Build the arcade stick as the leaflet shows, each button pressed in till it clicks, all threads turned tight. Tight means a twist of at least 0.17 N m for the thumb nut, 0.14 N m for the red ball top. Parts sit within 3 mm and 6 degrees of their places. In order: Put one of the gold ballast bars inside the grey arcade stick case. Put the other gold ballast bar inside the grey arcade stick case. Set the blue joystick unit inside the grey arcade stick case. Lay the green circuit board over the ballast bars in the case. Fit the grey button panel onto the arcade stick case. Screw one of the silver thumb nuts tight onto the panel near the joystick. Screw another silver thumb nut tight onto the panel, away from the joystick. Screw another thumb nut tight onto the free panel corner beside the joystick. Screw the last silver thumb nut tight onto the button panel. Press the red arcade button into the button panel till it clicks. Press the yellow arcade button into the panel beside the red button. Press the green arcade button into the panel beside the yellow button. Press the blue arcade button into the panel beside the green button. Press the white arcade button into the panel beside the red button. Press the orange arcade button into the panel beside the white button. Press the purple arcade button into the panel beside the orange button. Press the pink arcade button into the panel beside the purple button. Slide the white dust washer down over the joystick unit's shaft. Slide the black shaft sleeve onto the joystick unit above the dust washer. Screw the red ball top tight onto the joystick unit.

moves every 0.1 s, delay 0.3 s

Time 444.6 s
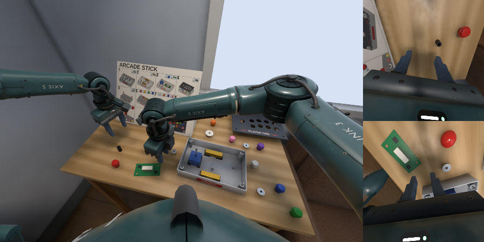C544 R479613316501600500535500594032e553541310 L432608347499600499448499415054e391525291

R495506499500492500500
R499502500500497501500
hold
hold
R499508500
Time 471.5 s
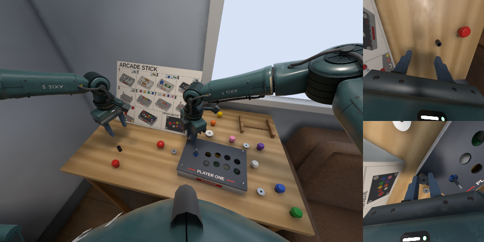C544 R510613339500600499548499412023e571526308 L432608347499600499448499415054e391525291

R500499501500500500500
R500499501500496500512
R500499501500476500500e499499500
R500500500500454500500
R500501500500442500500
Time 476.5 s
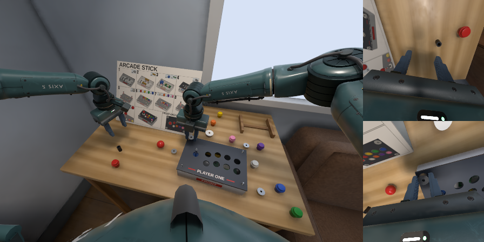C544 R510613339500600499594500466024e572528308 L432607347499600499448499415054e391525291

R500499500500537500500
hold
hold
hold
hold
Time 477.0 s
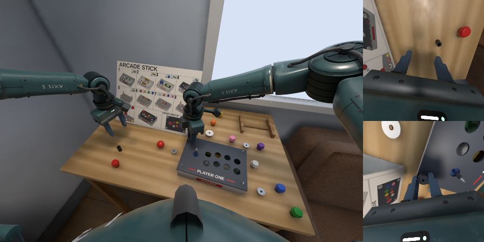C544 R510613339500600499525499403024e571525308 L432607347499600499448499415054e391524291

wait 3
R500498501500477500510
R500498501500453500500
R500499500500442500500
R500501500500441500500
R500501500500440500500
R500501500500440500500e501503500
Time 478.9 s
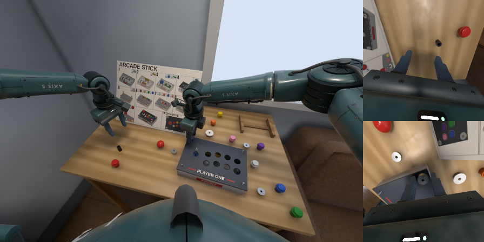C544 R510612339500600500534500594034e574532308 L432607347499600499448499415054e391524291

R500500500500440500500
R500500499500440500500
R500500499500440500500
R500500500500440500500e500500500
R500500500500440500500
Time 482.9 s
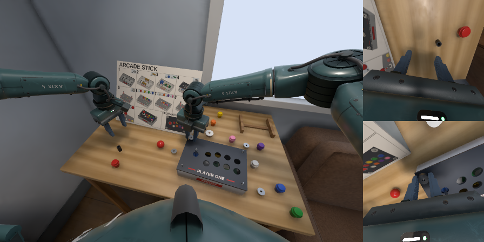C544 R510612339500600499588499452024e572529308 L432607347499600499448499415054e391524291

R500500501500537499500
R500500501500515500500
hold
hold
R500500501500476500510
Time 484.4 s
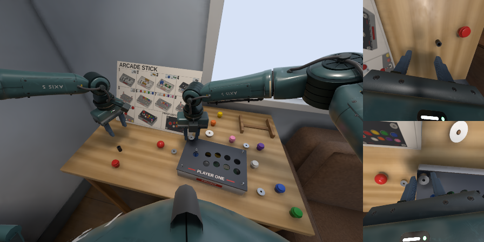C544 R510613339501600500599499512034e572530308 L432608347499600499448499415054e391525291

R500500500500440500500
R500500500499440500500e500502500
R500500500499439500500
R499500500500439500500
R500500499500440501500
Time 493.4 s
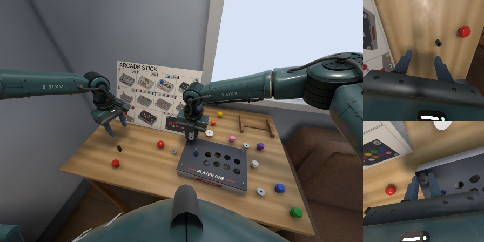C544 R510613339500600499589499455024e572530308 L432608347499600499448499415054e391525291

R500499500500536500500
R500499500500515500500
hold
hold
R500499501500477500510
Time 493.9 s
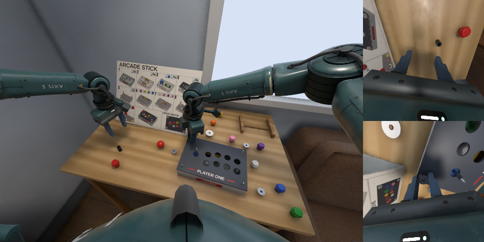C544 R510613339500600500527499404024e571526308 L432608347499600499448499415054e391524291

R500499501500455500500
R501501500500443500500
R500501500500443500500
R500501500500442500500
R499500500500442500500
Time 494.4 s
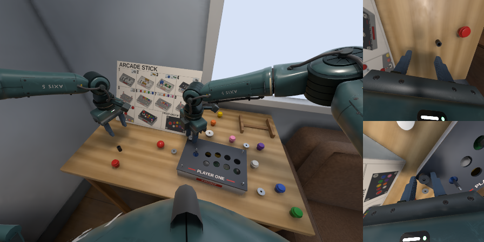C544 R510613339500600500561500421034e571527308 L432607347499600499448499415054e391524291

R500500500500442500500e501502500
R500500500500442500500
R500500500500442500500
R500501500500442500500
R500500500500443500500
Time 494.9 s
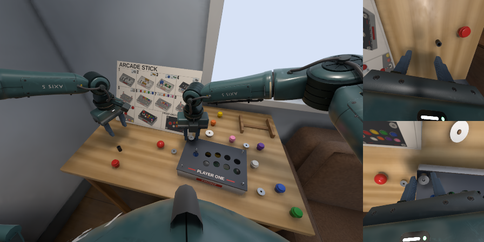C544 R510613339500600500599500512034e573531308 L432608347499600499448499415054e391525291

R500500500500442500500
R500500500500442500500
R500500500500443500500
R499500500500442500500e500501500
R500500499500442500500
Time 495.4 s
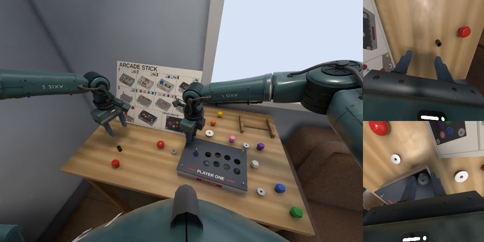C544 R510613339501600500541500591034e573533308 L432608347499600499448499415054e391525291

R500500500500442500500
R500500500500450500484
R500500500499489500500
R500500500500530500500
R500500500500553500500e498494500
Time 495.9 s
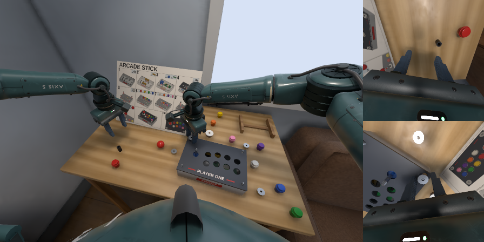C544 R509613339500600500444500583034e574534308 L432608347499600499448499415054e391525291

R500500500500557500500
R500500500500558500500
R499500501501557500500
R499500501500557500500
R500500502500558500500
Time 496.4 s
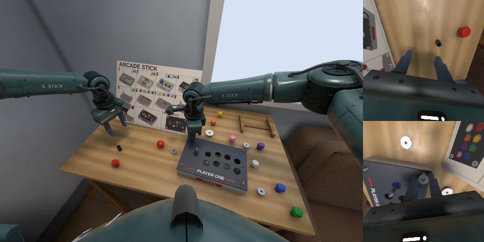C544 R510613339501600499491501600024e574533308 L432607347499600499448499415054e391524291

R500500502501559500495
R500500500500488500500
hold
hold
hold
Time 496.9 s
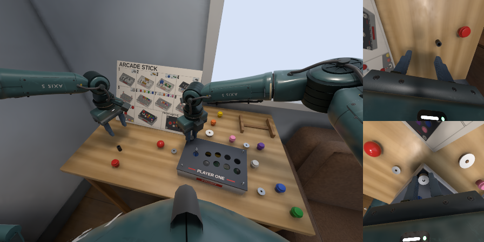C544 R509613339500600500582500557024e573532308 L432607347499600499448499415054e391524291

hold
R500500500500507500492
R500500500500515500500
R500500500500519500500
R500500500500518500500
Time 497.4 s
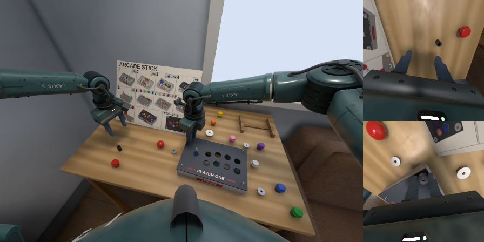C544 R510613339500600499558501581023e574533308 L432607347499600499448499415054e391524291

R500500500500513500500
hold
hold
hold
hold
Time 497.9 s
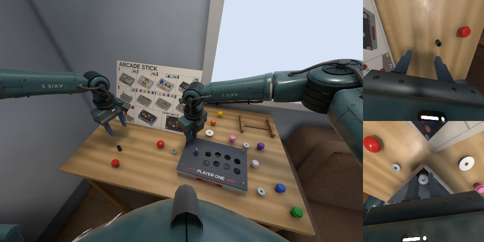C544 R510613339500600499576500565023e574532308 L432607347499600499448499415054e391524291

hold
R500501500
hold
hold
R500501500500501500511
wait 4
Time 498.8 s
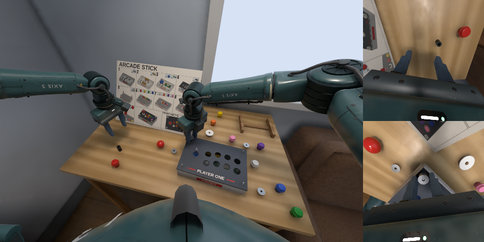C544 R510613339500600499577500564032e574532308 L432607347499600499448499415054e391524291

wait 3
R500491500
R502482500500498500500
R509481500500490500500
R520486500500480500500
R537492500500471500500e531493490
R551496500500465500507e541495485
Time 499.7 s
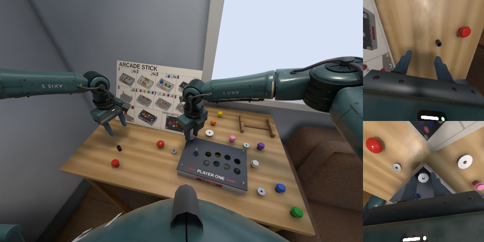C544 R510609339500600499576500565034e574531308 L432607347499600499448499415054e391524291

R559501500500461500500e545498481
R561504500500459500500
R561508500500458500500
R560510500499458500500
R559514500499459500500
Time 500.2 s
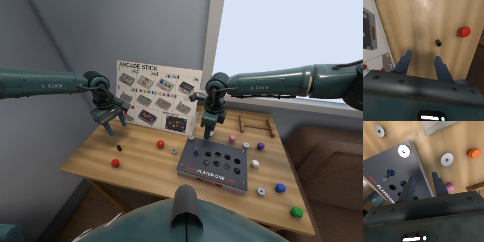C544 R530605339500600500535500594041e591528301 L432607347499600499448499415054e391524291

R556516500500462500500
R548518499500467500500
R538518499500472500500
R523517500500479500500
R512514501501485499500
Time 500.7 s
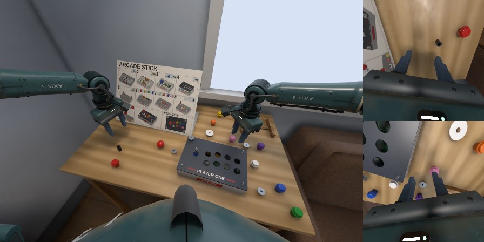C544 R560611340500600499464500593041e611532288 L432607347499600499448499415054e391524291

R504508500
R501503500500498500500e498497502
Re499497501
R500499501500500500500
hold
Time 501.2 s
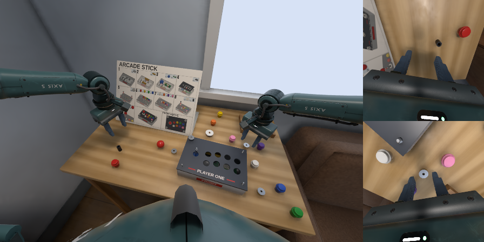C544 R572619339500600500435500576041e615536284 L432607347499600499448499415054e391524291

R500501500
R500507500
R499515500
R500517500
R500515499500499500471
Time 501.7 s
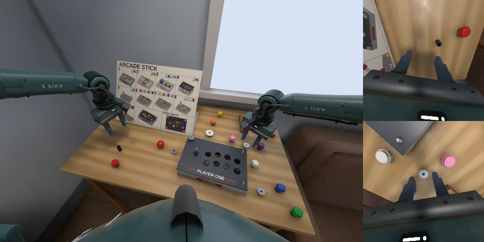C544 R572619340500600500435500576041e615535284 L432607347499600499448499415054e391524291

R500509500
hold
hold
R500500500
hold
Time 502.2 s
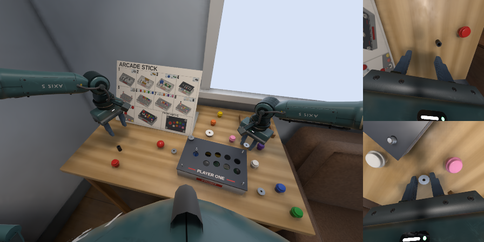C544 R571626339500600500434500576025e614539286 L432607347499600499448499415054e391524291

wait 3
R500494500
R499487499500499500500
R495476494500492500500
R490468487500482500500
R483462478500472500500
R477463471499466500500e506481491
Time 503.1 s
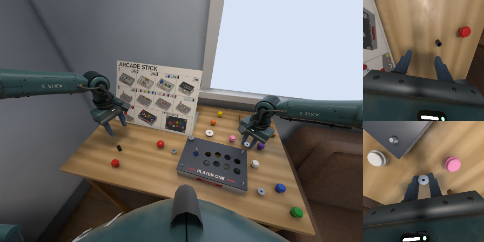C544 R571623339500600500434500575023e614538285 L432607347499600499448499415054e391524291

R477475471499467499500
R480489475499471500500
R487503484499480500500
R493510492500488500500
R497509497500494500500
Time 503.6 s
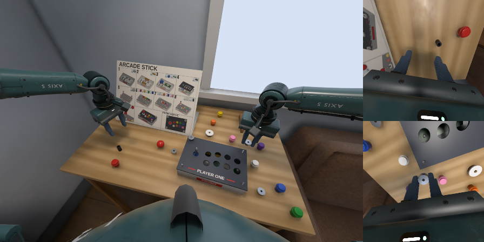C544 R564608330500600500409500542023e617530281 L432607347499600499448499415054e391524291

hold
R500500500
hold
hold
hold
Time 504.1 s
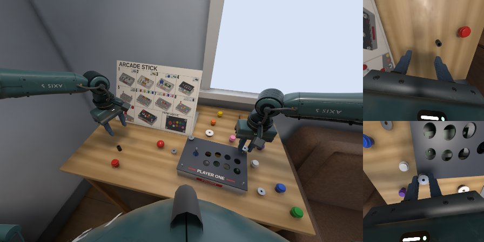C544 R559609323501600499401501516023e617531281 L432607347499600499448499415054e391524291

R500501501
hold
R500502500
R500502500
R500503500
R500503500
R500503500
R500503500
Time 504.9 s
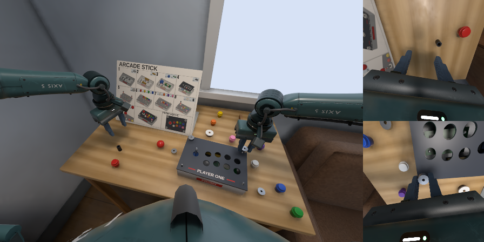C544 R559610324500600499401501516023e617531281 L432607347499600499448499415054e391524291

R500504500
R500504500
R500503500
R500503500
hold
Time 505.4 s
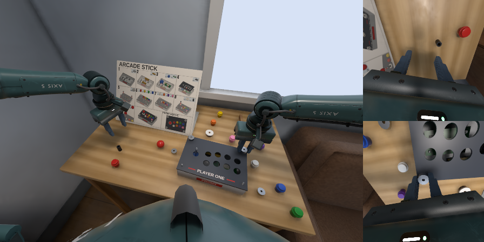C544 R559611324500600500401501516023e617532282 L432607347499600499448499415054e391524291

R500500500
hold
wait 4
R500500500500523500504
R500500500500545500500
R500500500500556500500
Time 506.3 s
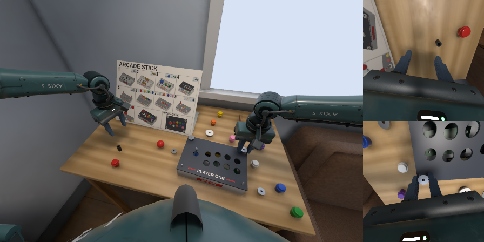C544 R559611324500600499401501516023e617532282 L432607347499600499448499415054e391524291

R500500500501556500500e501499499
R500500501501557500500
R500500501500557500500
R500500501500557500500
R500500501501557500500e501499499
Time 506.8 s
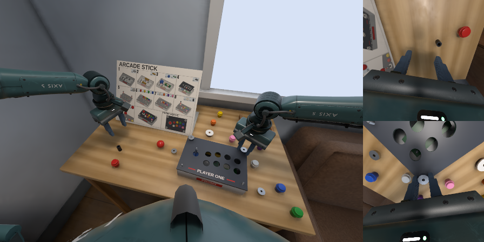C544 R559612324500600499428501570023e617533282 L432607347499600499448499415054e391524291

R500500501501557500500
R500500501501557500500
R501500501501557500500e501499499
R501500501501557500500
R501500501500557500500
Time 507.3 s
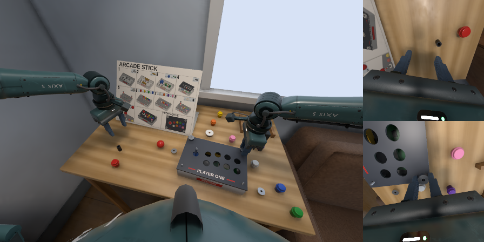C544 R559612324500600500531500595023e617533282 L432607347499600499448499415054e391524291

R501500501500557500500
R501500501500558499500e499499501
R501500501501557499500
R501500501501557499500
R502500501500557500500
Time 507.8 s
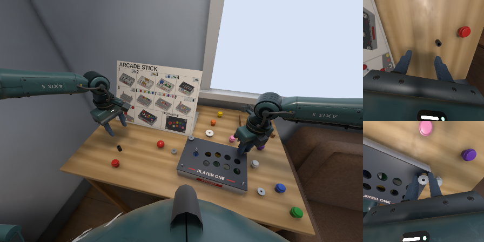C544 R559612324500600499594500534023e617534281 L432607347499600499448499415054e391524291

R502500500500557500500e501499499
R502500500500557499500
R502500500500558499500
R502500500500554500500
R502500500500534500500
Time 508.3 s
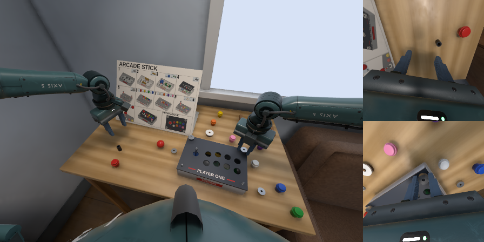C544 R559612324500600499572500431023e618534281 L432607347499600499448499415054e391524291

R502500500500514499500
hold
hold
R502500500500476499511e500496500
R502500500500453499500
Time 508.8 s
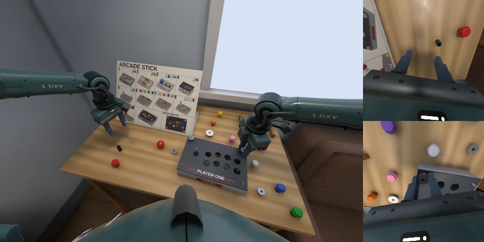C544 R559612324500600500508500400023e618535281 L432607347499600499448499415054e391524291

R501500500500441500500
R500500500500439500500e500498500
R500500500500440500500
R499500501500440500500
R499500501500440500500
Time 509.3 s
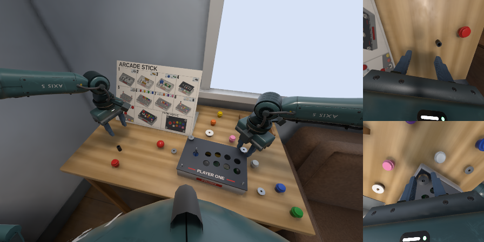C544 R559612324500600500557500418034e618534281 L432607347499600499448499415054e391524291

R500500500500440500500e500497500
R500500500500440500500
R499500500500441500500
R499500500500441500500
R500500500500441500500e498498501
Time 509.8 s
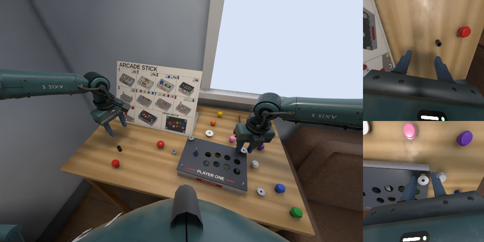C544 R559612324500600500599500510034e617534281 L432608347499600499448499415054e391525291

R500500500500441500500
R500499500500440500500
R500499500500440500500
R500501499500440500500e499498501
R500500500500440500500
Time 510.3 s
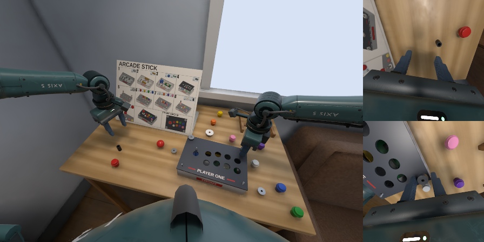C544 R559611324500600500540500591034e617532282 L432606347499600499448499415054e391524291

R500500500500440500500
R500500500500441500500
R500500500500440500500e500498500
R500500499500440500500
R500500499500441500500
